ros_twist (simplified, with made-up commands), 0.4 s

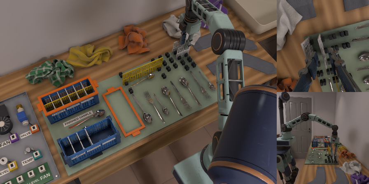R 633 -263 964, -1 0 -100, -100 1 1, 28. Base. Camera -107 456 2134, 44 -27 -86, -49 -87 2

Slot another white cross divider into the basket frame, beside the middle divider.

twist: {linear: {x: 0.000, y: -0.001, z: -0.036}, angular: {x: 0.00, y: -0.01, z: 0.00}}
gripper: {position: 0.028}
cmd_vel: {linear: {x: 0.000, y: 0.000}, angular: {z: 0.000}}
